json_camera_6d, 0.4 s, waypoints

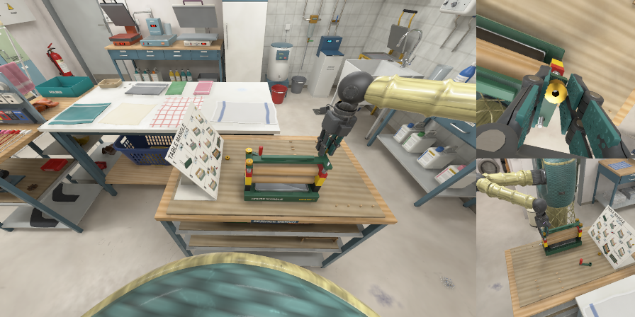R 333 -39 650, 0 70 71, 100 -4 4, 23. Base. Camera 685, 0 -70 -71
{"arm": {"position": [0.333, -0.039, 0.650], "rotation": [-0.055, -0.713, 0.699, 0.999, -0.038, 0.040], "gripper": 0.023}, "base": [0.000, 0.000, 0.000]}

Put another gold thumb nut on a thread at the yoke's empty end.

{"arm": {"position": [0.333, -0.038, 0.653], "rotation": [-0.044, -0.710, 0.703, 0.999, -0.029, 0.033], "gripper": 0.018}, "base": [0.000, 0.000, 0.000]}
